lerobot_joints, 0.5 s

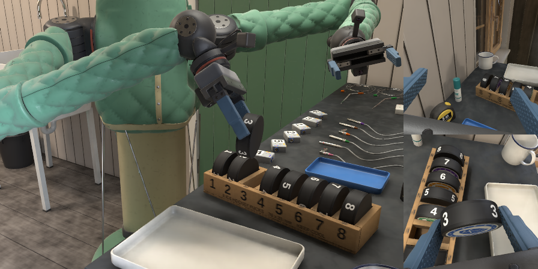R joints 77 11 -66 101 -129 81 11, 791 238 159, 52 44 -73, 84 -42 34, 72. L joints 63 110 -65 137 4 -19 -101, 604 521 232, 98 -18 -11, -20 -95 -25, 110. Torso joints 533. Camera 1459 122 397, -94 5 -34, 5 100 0
{"right_j1.pos": 76.8, "right_j2.pos": 11.2, "right_j3.pos": -65.7, "right_j4.pos": 100.7, "right_j5.pos": -128.6, "right_j6.pos": 80.8, "right_j7.pos": 10.8, "right_grip.pos": 65, "left_j1.pos": 62.6, "left_j2.pos": 109.9, "left_j3.pos": -64.5, "left_j4.pos": 137.5, "left_j5.pos": 3.7, "left_j6.pos": -19.0, "left_j7.pos": -100.9, "left_grip.pos": 100, "t1.pos": 533.1}

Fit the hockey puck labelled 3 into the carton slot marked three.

{"right_j1.pos": 69.2, "right_j2.pos": 8.0, "right_j3.pos": -62.6, "right_j4.pos": 104.7, "right_j5.pos": -133.6, "right_j6.pos": 83.6, "right_j7.pos": 36.8, "right_grip.pos": 56, "left_j1.pos": 62.5, "left_j2.pos": 109.8, "left_j3.pos": -64.5, "left_j4.pos": 137.5, "left_j5.pos": 3.7, "left_j6.pos": -19.1, "left_j7.pos": -101.0, "left_grip.pos": 100, "t1.pos": 533.2}
